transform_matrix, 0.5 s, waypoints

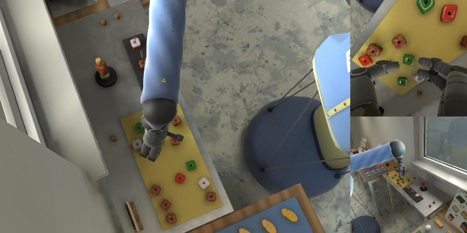R 726 26 51, 0 0 -100, 55 83 0, 40, tips 0 -32 159, 15 30 160, -15 30 160. Base. Camera 717 324 1342, -4 -28 -96, -99 15 0
matrix: -0.835 0.550 0.004 0.726 0.550 0.835 -0.001 0.026 -0.003 0.001 -1.000 0.051; gripper: 0.040; thumb: 0.000 -0.032 0.159; index: 0.015 0.030 0.160; middle: -0.015 0.030 0.160
base: 0.000 0.000 0.000

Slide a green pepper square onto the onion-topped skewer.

matrix: -1.000 0.012 0.007 0.728 0.012 1.000 -0.005 0.025 -0.007 -0.005 -1.000 0.051; index: 0.015 0.031 0.160
